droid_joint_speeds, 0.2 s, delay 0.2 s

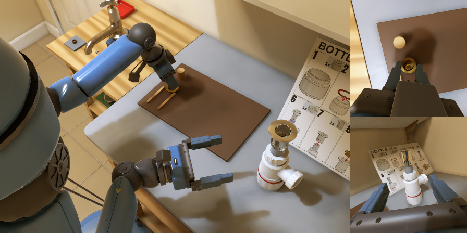R joints -48 -23 106 -92 -74 -83, 418 -160 162, 90 -44 0, -44 -90 0, 94. L joints 1 4 101 2 -89 -7, 519 212 52, 28 -4 -96, -11 -99 0, 34. Torso joints 698. Camera 135 -481 884, 30 54 -79, 81 -58 -9

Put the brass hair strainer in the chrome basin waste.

[0.01, 0.00, 0.00, 0.00, 0.01, 0.00, 0.00, 0.00, 0.01, -0.01, 0.00, 0.00, 0.00, 0.64, 0.000]
